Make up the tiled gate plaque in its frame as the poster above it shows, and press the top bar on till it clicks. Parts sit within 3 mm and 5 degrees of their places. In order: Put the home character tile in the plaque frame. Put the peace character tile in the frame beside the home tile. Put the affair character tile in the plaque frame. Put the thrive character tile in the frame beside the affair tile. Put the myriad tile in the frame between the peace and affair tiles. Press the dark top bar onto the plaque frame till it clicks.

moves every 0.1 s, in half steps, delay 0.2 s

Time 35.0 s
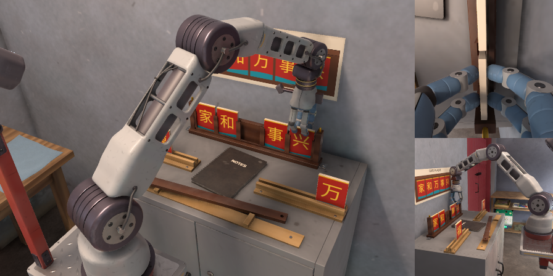C534 R559677523500600501551499586006t518488646i518510646m482510646r482488646e491580465

R505446466t500493501i500508501m500508501r500494501
R509458437r500494501
R512480411t500497501r500496501
R516496397i500502500
R516502395498500500500m500501500
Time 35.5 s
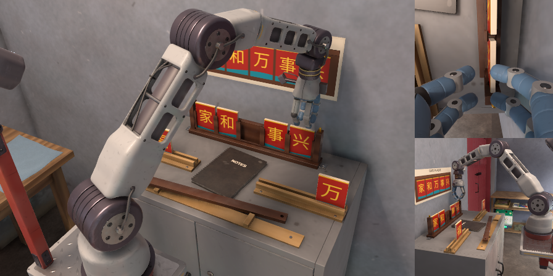C534 R560666516500600502551499586018t518482646i518517647m482517646r482484646e488575460

R516506395i500501500
R516506395
R516506397r500499500
R514504399
R513504405
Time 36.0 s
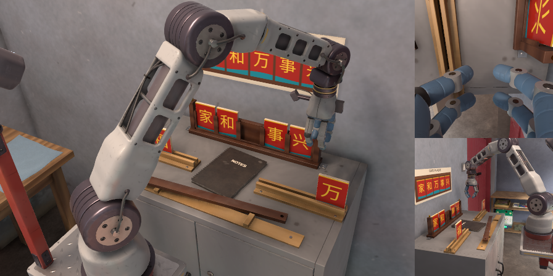C534 R565666489500600501551499586022t518481646i518519647m482518646r482482646e487568446

R513504417
R510504441
R505502464498500500500
R502502484
R501500494
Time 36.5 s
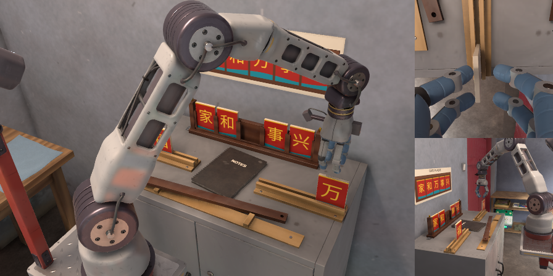C534 R568667466500600501551499586022t518481646i518519647m482519646r482481646e487565436

R500500500
hold
hold
hold
R500518500t500503500i500496500m500497500r500503500
R500538498t500504500i500495500m500496500r500504500
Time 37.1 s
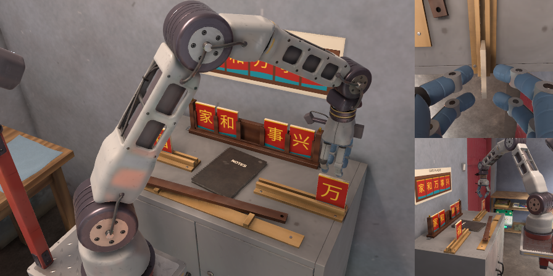C534 R568667464500600500551500586022t518481646i518519647m482519646r482481646e487564435

R500550498t500504500i500495500m500496500r500504500
R500546498t500504500i500495500m500496500r500505500
R500534500t500504500i500495500m500496500r500505500
R500518500t500504500m500496500r500505500
R500506500t500504498i500493497m500493497r500507497
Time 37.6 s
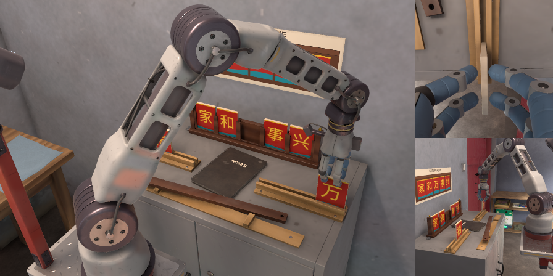C534 R568677464500600500551500586010t518487646i518513647m482514646r482486646e490567436

Rt500515493i500478488m500479489r500521489
Rt500523487i500466479m500467480r500532480
R500500500t500526485i500464476m500465477r500535477
R500498500t500526484i500463474m500464476r500536475
R500488500i500464475m500465477r500535476
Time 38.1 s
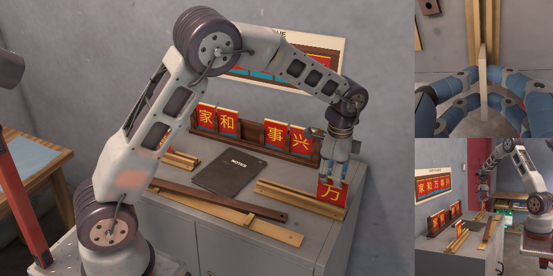C534 R568678464500600500551500586002t518491645i518508645m482509645r482491645e491567436

R500472500t500525485i500464476m500466478r500534477
R502444502
R503420506
R511406520
R519404537
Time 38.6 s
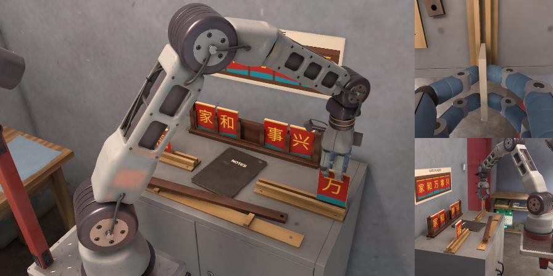C534 R569670464500600500551499586001t518491645i518508645m482509645r482491645e489566436

R512412558
R496428572
R472454585
R451478590
R439492593
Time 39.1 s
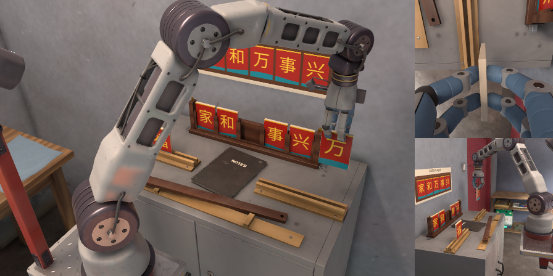C534 R570649477500600500551500586001t518491645i518508645m482509645r482491645e485564439

R435498592
R433498592
R433498592
R433500590
R433500592
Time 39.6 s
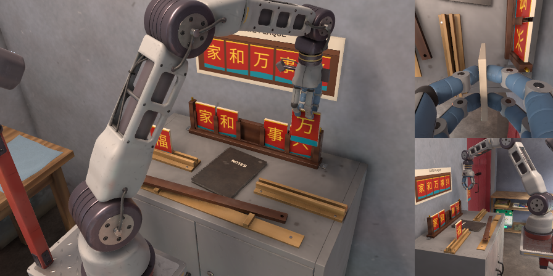C534 R554647502500600500551500586001t518491645i518508645m482509645r482491645e478563447

R433498592
R435498592
R435500590
R435500590
R438500584
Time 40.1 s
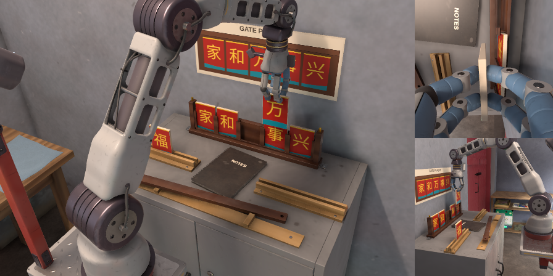C534 R536647526500600500551500586001t518491645i518508645m482509645r482491645e472564457

R445498575
R460500555
R473500535
R488498516
hold
